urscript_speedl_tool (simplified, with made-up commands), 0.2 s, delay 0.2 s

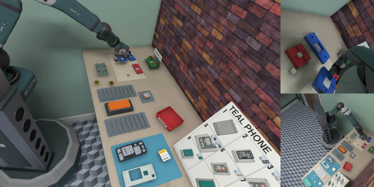R -15 629 854, 12 98 -14, 78 -1 62, 23, tips 16 20 107, 17 72 108, 6 43 64. Base. Camera 665, 11 72 68, 99 -15 0

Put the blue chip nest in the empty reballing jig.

speedl(in_tool([0.000, -0.172, -0.005, 0.04, 0.27, 0.39]), a=5)
rq_move(234)
set_thumb([0.000, 0.000, 0.000])
set_index([0.000, 0.000, 0.000])
set_middle([0.000, 0.000, 0.000])
set_base([0.000, 0.000, 0.00])
